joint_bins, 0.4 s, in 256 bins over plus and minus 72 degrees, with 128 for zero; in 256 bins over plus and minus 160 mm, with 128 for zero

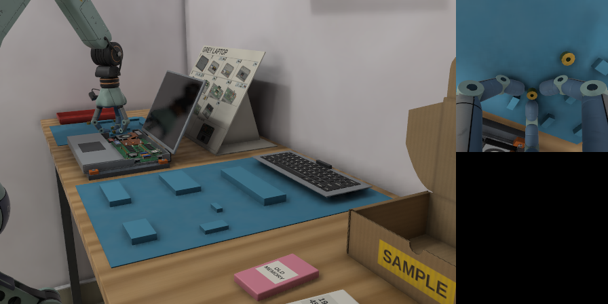R joints -33 25 108 -9 39 40, 373 253 0, 0 -1 -100, 100 0 0, 24, tips 0 -20 133, 17 10 133, -18 10 133. Torso joints 210. Base. Camera 99 -1183 345, 41 87 -28, 90 -43 -2

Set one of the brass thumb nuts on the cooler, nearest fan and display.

128 128 128 128 128 128 20 128 134 128 122 125 128 134 126 129 128 128 128 128
